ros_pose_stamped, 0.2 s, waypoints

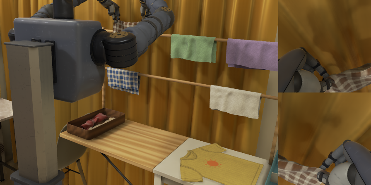R 704 -1 634, 13 19 -97, 99 -12 11, 0, tips 16 40 124, 18 55 125, 7 45 63, -10 43 56, -22 42 51. L 726 198 633, 9 -22 -97, -99 11 -11, 0, tips 15 -40 124, 16 -54 125, 7 -45 63, -10 -43 56, -22 -42 51. Base. Camera -715 -689 680, 86 43 -28, 46 -89 4
right_pose: {position: {x: 0.7040, y: -0.0006, z: 0.6336}, orientation: {x: -0.738, y: -0.664, z: -0.116, w: 0.027}}
right_gripper: {position: 0.0000}
right_thumb: {thumb_x: 0.0161, thumb_y: 0.0400, thumb_z: 0.1239}
right_index: {index_x: 0.0176, index_y: 0.0547, index_z: 0.1253}
right_middle: {middle_x: 0.0067, middle_y: 0.0447, middle_z: 0.0629}
right_ring: {ring_x: -0.0099, ring_y: 0.0427, ring_z: 0.0561}
right_little: {little_x: -0.0221, little_y: 0.0417, little_z: 0.0507}
left_pose: {position: {x: 0.7264, y: 0.1977, z: 0.6331}, orientation: {x: 0.656, y: -0.746, z: 0.111, w: 0.040}}
left_gripper: {position: 0.0000}
left_thumb: {thumb_x: 0.0150, thumb_y: -0.0397, thumb_z: 0.1237}
left_index: {index_x: 0.0164, index_y: -0.0541, index_z: 0.1247}
left_middle: {middle_x: 0.0066, middle_y: -0.0447, middle_z: 0.0627}
left_ring: {ring_x: -0.0099, ring_y: -0.0431, ring_z: 0.0561}
left_little: {little_x: -0.0219, little_y: -0.0416, little_z: 0.0508}
base: {forward: 0.0000, left: 0.0000, turn_left: 0.000}

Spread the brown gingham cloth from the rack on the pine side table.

right_pose: {position: {x: 0.6953, y: -0.0008, z: 0.6443}, orientation: {x: -0.737, y: -0.665, z: -0.120, w: 0.019}}
right_thumb: {thumb_x: 0.0164, thumb_y: 0.0531, thumb_z: 0.1190}
right_index: {index_x: 0.0192, index_y: 0.0398, index_z: 0.1192}
right_middle: {middle_x: 0.0067, middle_y: 0.0448, middle_z: 0.0628}
right_ring: {ring_x: -0.0100, ring_y: 0.0428, ring_z: 0.0560}
right_little: {little_x: -0.0218, little_y: 0.0417, little_z: 0.0506}
left_pose: {position: {x: 0.7188, y: 0.1985, z: 0.6433}, orientation: {x: 0.655, y: -0.745, z: 0.119, w: 0.035}}
left_thumb: {thumb_x: 0.0165, thumb_y: -0.0537, thumb_z: 0.1185}
left_index: {index_x: 0.0184, index_y: -0.0411, index_z: 0.1196}
left_middle: {middle_x: 0.0065, middle_y: -0.0447, middle_z: 0.0635}
left_ring: {ring_x: -0.0100, ring_y: -0.0432, ring_z: 0.0563}
left_little: {little_x: -0.0213, little_y: -0.0419, little_z: 0.0514}
